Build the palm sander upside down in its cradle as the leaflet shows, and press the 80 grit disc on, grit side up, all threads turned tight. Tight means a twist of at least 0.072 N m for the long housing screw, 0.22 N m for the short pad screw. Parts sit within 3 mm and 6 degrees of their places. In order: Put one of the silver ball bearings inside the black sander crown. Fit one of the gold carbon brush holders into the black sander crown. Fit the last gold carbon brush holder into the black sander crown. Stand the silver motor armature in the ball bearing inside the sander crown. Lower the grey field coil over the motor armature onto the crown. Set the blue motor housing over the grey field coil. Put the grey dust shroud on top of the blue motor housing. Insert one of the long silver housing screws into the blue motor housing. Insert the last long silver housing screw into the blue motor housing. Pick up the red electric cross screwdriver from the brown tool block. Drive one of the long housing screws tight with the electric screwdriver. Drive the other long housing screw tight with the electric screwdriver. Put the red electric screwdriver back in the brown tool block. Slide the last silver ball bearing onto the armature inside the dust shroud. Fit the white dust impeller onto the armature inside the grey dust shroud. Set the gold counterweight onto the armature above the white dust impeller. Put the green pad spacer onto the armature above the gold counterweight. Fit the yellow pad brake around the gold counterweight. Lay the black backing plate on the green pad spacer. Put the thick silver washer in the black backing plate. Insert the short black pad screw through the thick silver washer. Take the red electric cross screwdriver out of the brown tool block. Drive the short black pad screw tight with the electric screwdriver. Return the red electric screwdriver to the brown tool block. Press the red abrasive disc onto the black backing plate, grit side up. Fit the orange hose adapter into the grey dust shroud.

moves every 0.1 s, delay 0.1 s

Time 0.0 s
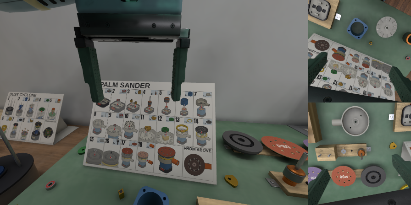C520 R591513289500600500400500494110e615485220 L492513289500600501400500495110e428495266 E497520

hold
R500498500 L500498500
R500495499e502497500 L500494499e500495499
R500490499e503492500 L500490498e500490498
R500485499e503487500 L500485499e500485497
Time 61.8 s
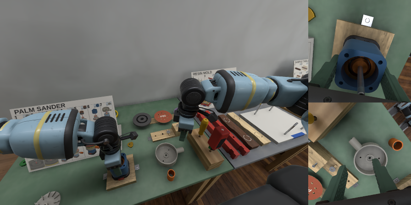C537 R527599324500600500477500403045e602537309 L460623303500600499529499404068e395543270 E484536

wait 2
L500500499
L500501499
L500503500
hold
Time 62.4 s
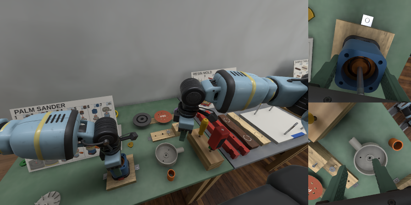C537 R527599324500600500477500403045e602537309 L460623303500600499529499404068e395543270 E484536

L500501500
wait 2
L501500500
L501499500
L501500500
L500501500
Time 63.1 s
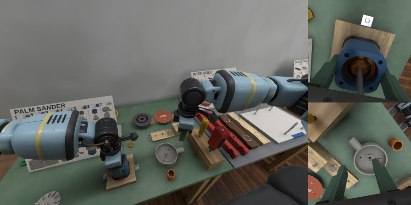C537 R527599324500600500477500403045e602537309 L460623303500600499529499404068e396543270 E484536

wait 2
L500500500
L500499500
L500500500
L500501500
hold
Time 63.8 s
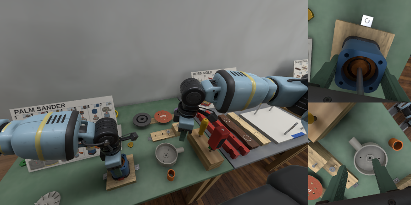C537 R527599324500600500477500403045e602537309 L460623303500600499529499404068e395543270 E484536

hold
L500499500
L500497500
hold
hold
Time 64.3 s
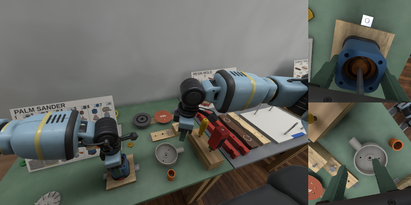C537 R527599324500600500477500403045e602537309 L460623303500600499529499404068e395543270 E484536

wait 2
L500502500
L499503500
L499502500
hold
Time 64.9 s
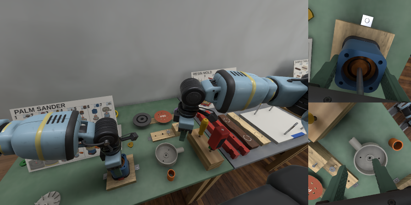C537 R527599324500600500477500403045e602537309 L460624303500600499529499404068e395544270 E484536

L500500500
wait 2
L500500500
L500501500
L500503500
L500504500
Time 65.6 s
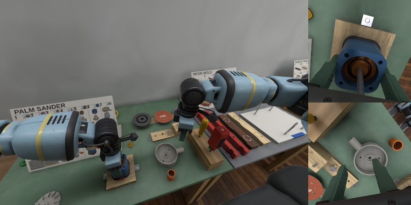C537 R527599324500600500477500403045e602537309 L460624303500600499529499404068e395544270 E484536

hold
hold
R500487500500503501500 L500502500499500500510
R500471500500508501500 L500500500
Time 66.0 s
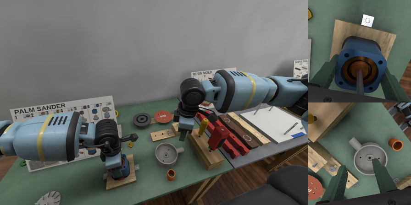C537 R527597324500600500475500403045e603536308 L460625303500600499529499404072e396544270 E484536

R499456499500516500500 L500489500
R499447498500524500500e496473496 L499477500
R498445495500529500500 L491471502500499499500e491481492
R497451493500530500500 L481470504500496499500
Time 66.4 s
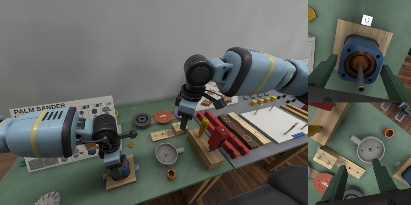C537 R527575323500600500445500417045e602526306 L459617303500600499529499404078e394540268 E484537

R495466490500525500500 L468467509502490497500
R494487487500520500500 L457468511502485494500
R492509484500521500500 L451466513503481493500
R490528484500525500500 L449466514504478493500
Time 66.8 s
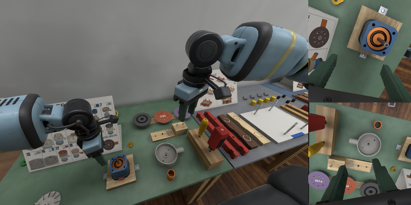C537 R524568317500600500419500441045e600521306 L441602308508600503549499413078e380534256 E484536

R487541490500531500500 L449468514505476493500
R484547498500535500500 L449468515506475493500e475493463
R482550507500537501500e482513513 L449468516508474494500e480492465
R482551514500537501500e481515513 L448467516509472494500
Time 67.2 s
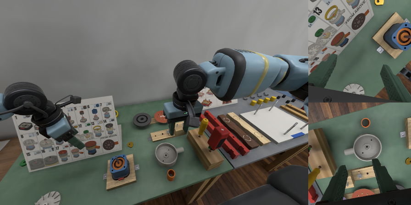C537 R518588316500600500401500488045e594526310 L419588314515597517578499437078e369531239 E484536

R486552514501536501500e482519512 L447467515509472495500
R490557510501534500500e485523511 L446468516509473496500
R494557507501529501500e487526509 L447467516510473497500
R497554505500523501500e490527507 L446468515510473498500
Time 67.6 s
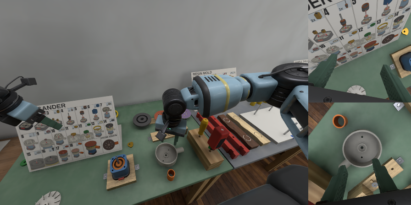C537 R513613320500600500407500537045e587536315 L395573320510592537597499475078e364530228 E484536

R499544502500513501500 L445467515510475500500
R499530501 L445465515510476501500
R500516500 L445468514509478501500
R500505500 L444469514508480501500
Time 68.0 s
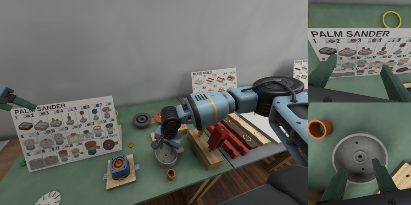C537 R512627321500600500412500548045e584544317 L371558326495586551599500511078e363528224 E484536

L445473513506484502500
L450478512504489502500
L463489509
L476500506
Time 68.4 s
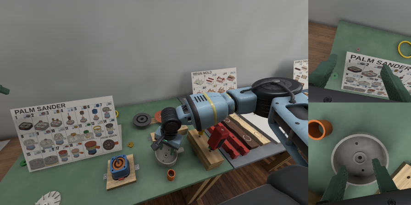C537 R512627321499600500412500548045e584544317 L349549331484582554596500528078e365526227 E484536

L489504504
L497502501
hold
hold
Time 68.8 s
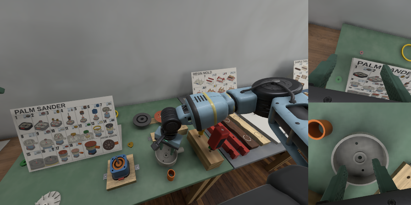C537 R512627321499600500412500548045e584544317 L346550332484582555596500528078e365527228 E484536

R500507501
R500515502
R500520501
R499520501
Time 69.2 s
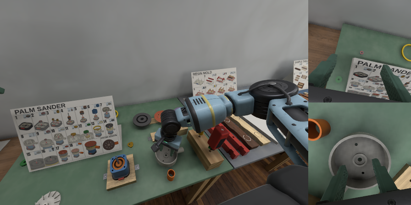C537 R512632321500600500412500548045e584547317 L346550332484582555596500528078e365527228 E484536

R500517500
R500513500500500500472e494504502
Re496501501 Le501496499
R500502500
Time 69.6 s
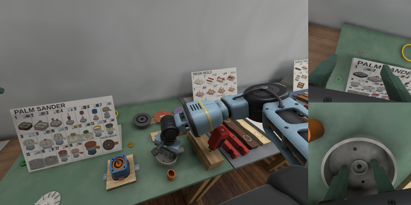C537 R512638321500600500412500548029e582549317 L346550331484582554596501528078e365526228 E484537

hold
hold
L500500501
hold
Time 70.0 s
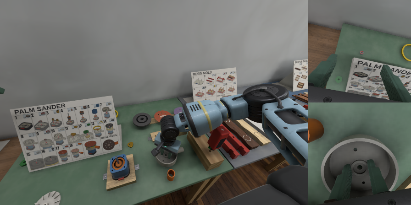C537 R512638321500600500412500548029e582550317 L346550332484582554596500528078e365526228 E484536

hold
hold
R498485499
R496470497
R489459490
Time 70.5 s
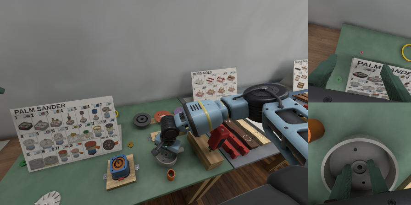C537 R512634321499600500412500548029e583547317 L346550332484582554596500528078e365526228 E484536

R481455481e487475502
R472458474501500499500e476474504
R466463468e467479504
R463467465e463481503
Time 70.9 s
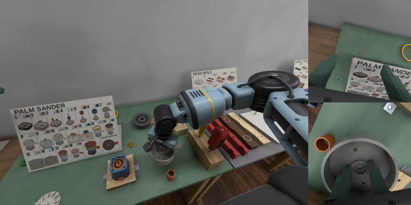C537 R502615312500600501412500548029e574537318 L346550332484582554596500528078e365525228 E484536

R463468465e461481501
R464471466e460483499
R466476469e462486497
R474490477e469494497
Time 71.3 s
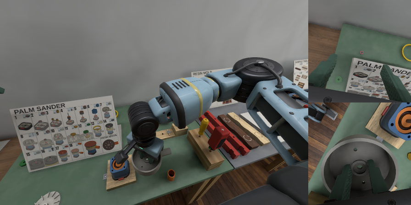C537 R486602296500600500412500548029e556529318 L346550332484582554596500528078e366525228 E484536

R484505485e478501498
R493507493 L501501500500499500500
R498502499
L500499500
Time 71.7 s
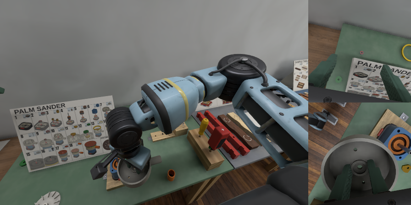C537 R480602290500600500412500548029e550529317 L347550332483582554596500529078e365525228 E484536

hold
R499500501
R492500505
R483500510
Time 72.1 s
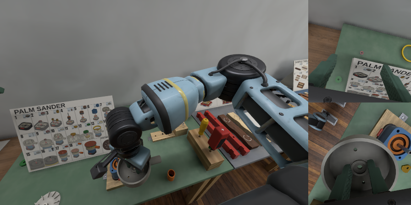C537 R480602291500600500412500548029e549530317 L346550332483582555596500529078e365525228 E484536

R475500514
R469499517499499500500
R467499519
R469500518
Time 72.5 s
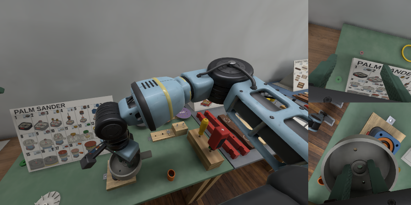C537 R468602297500600499412501547029e540532316 L347550332483582554596500529078e366525228 E484536

R478503513
R487506507
R494505503
hold
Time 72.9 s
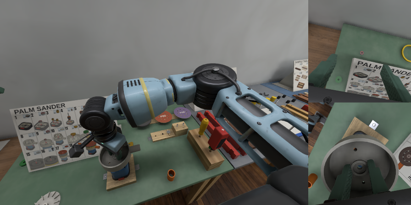C537 R460604302500600499412501547029e534535314 L347550332483582554596500529078e366525228 E484536

hold
hold
R500501500
R500503499
R500504499
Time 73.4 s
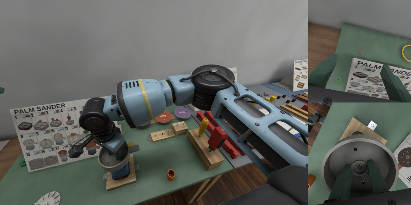C537 R459605302500600499412501547029e534535314 L347550332483582555596500529078e365525228 E484536

R500504499
R500505500
R500506500
R500505500
